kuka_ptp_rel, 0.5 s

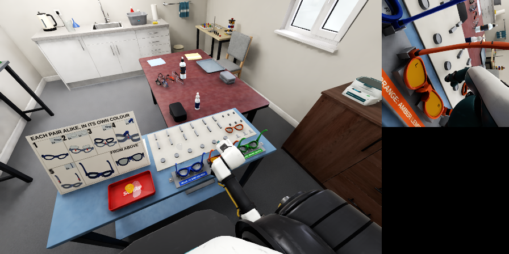R joints -13 14 112 -14 -62 -8, 376 -376 49, 3 -53 -85, 99 13 -5, 96, tips 15 -12 123, 24 106 124, 6 105 125, -10 40 66, -21 39 59. Torso joints 462. Base. Head -23 47. Camera 63 -35 714, 63 -26 -73, -39 -92 0

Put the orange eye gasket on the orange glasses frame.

PTP_REL {A1 1.10, A2 1.18, A3 1.42, A4 2.77, A5 -2.84, A6 0.93}
GRIP(70.4)
SET_thumb({thumb_x 0.1, thumb_y 15.7, thumb_z 1.1})
SET_index({index_x 0.3, index_y -19.1, index_z 0.9})
SET_middle({middle_x -0.1, middle_y -20.1, middle_z 0.1})
